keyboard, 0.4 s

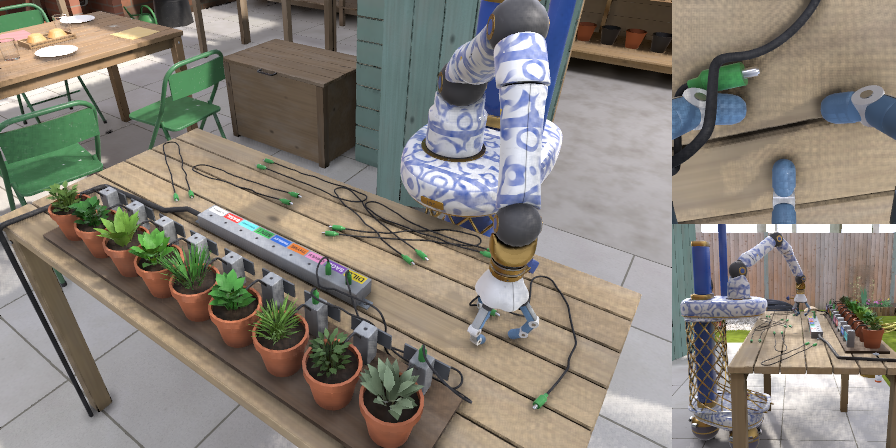R 292 731 660, 1 100 -1, 17 -1 -98, 56, tips 0 -36 136, 31 17 137, -31 18 137. Base. Camera 736, -1 58 81, 100 1 0

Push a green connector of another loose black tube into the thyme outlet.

> s1 z2 thumb 0 -1 1
